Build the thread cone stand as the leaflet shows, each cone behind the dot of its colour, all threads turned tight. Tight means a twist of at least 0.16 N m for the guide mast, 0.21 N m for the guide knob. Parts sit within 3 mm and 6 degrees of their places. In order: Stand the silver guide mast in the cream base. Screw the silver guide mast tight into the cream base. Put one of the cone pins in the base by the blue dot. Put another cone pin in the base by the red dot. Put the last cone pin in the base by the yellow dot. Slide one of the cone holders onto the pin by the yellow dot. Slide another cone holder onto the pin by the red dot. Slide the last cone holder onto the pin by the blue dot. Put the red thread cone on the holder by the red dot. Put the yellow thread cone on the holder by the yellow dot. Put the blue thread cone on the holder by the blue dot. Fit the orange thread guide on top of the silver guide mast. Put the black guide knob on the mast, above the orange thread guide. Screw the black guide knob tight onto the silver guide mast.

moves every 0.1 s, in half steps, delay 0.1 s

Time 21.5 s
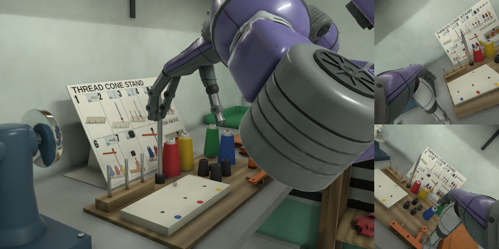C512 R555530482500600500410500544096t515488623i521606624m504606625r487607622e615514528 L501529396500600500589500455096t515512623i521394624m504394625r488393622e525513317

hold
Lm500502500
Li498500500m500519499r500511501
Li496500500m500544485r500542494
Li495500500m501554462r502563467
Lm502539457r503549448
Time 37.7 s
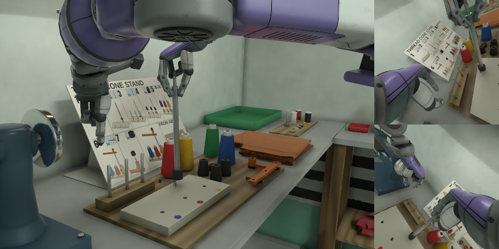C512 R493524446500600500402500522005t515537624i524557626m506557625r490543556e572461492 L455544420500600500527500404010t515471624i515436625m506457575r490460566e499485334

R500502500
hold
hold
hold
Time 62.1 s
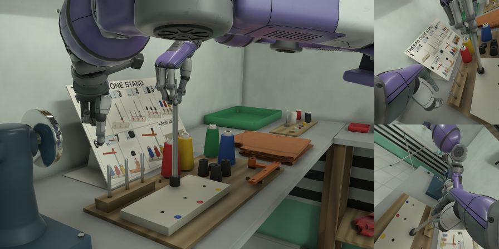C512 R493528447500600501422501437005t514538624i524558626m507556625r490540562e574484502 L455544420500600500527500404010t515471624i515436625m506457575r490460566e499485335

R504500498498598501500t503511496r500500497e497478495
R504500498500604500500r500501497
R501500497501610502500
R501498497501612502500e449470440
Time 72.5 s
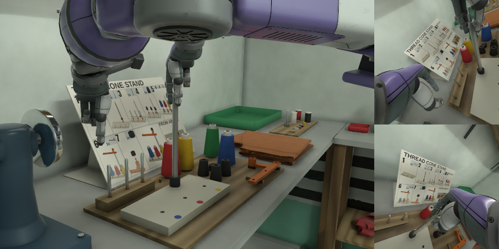C512 R493528446499600501460499592012t514534624i525562626m506560625r490543556e557475479 L455544420500600500527500404010t515471624i515436625m506457575r490460566e499485334

R502500504499386498500t501497500m500503500r500499505
R502500504499386498500i500500499r500499506e563508587
R502504504499386498500r500499505
R499502503499386498500
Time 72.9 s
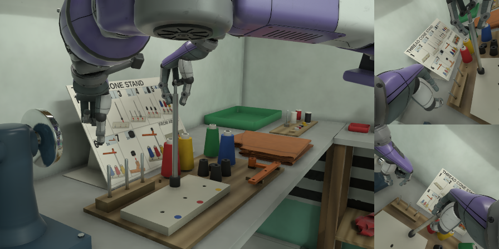C512 R494528447500600501406500535018t515531624i524563625m506564625r490541563e569476496 L455544420500600500527500404010t515471624i515436625m506457575r490460566e499485335

R499502503499390498500r500500502e540528545
R497500504497400499500
R497498504497402499500
R495500503499406498500
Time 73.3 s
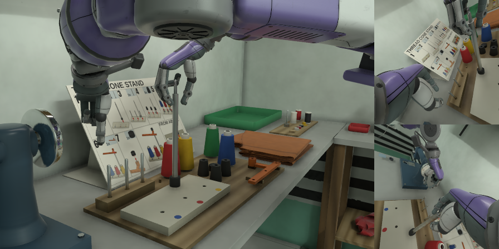C512 R494528447500600501407500463018t515531624i524563625m506564625r490540566e575482503 L455544420500600500527500404010t515471624i515436625m506457575r490460566e499485335

R495500503499400498500
R496502500499396498500
R497502499499392498500t500501500
R497500499500404500500t500505500i500496500m500495500
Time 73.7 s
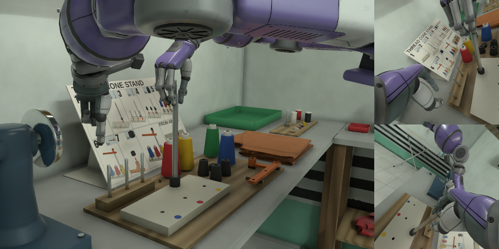C512 R493528448500600501454501411018t515531624i524563625m506564625r490540566e567491495 L455544420500600500527500404010t515471624i515436625m506457575r490460566e499485335

R499500498500428500500
R500500500500456500500t500505500i500496500m500495500
Rt500504500i500501500m500495500
Rt500504500m500500501
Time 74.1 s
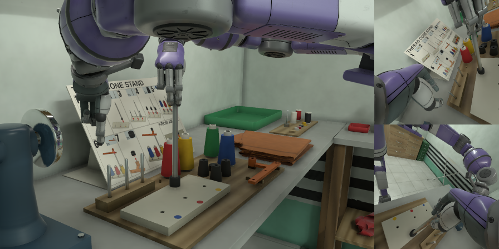C512 R492528447500600500497500400009t515536624i524560625m506559625r490540566e560491486 L455544420500600500527500404010t515471624i515436625m506457575r490460566e499485335

Rt500501499i499498499m500499499
Rt501506498i499495499m500496498r500500499
Rt501510496i499493498m500493496r500500497
R500500500500506500500t501509497i499495499m500494497
R500498500500524500500r500500497e517494525
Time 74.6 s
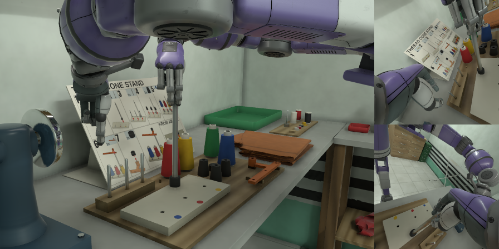C512 R492528447500600500496500400006t515538624i524560625m507558625r490541564e560491487 L455544420500600500527500404010t515471624i515436625m506457575r490460566e499485335

R502498499501548502500r500500497
R503498501501578502500r500500497
R503500501501598502500m499496499r500500497e559480567
R503500501498604501500t502509497i499495499r500500497
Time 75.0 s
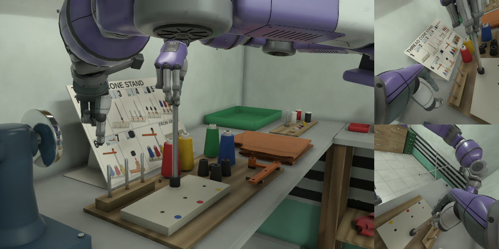C512 R493528447500600501458501409006t514538624i524560625m507557625r490541560e569489498 L455544420500600500527500404010t515471624i515436625m506457575r490460566e499485335

R504500498499600503500t502511496i499494498m499495498
R504500498499598503500t502512496i499493498m500494497r500501498
R501500497498596501500e508466503
R501498497498602501500t503512496r500501499
